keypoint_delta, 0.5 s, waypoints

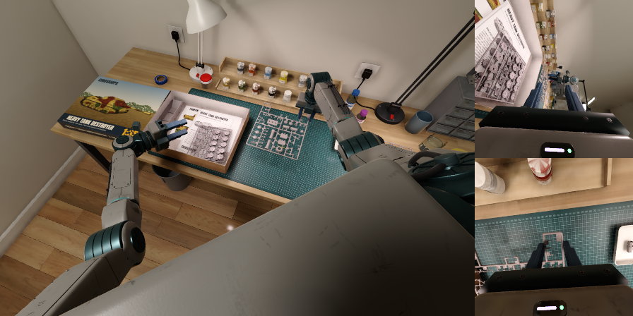R 306 758 691, 3 100 9, 93 0 -36, 39. L -200 646 539, 82 15 56, 16 -99 3, 45. Camera 828, 0 85 53, 100 0 0

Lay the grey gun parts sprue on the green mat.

R500552501509500497491500504 L500500500500500500499500501
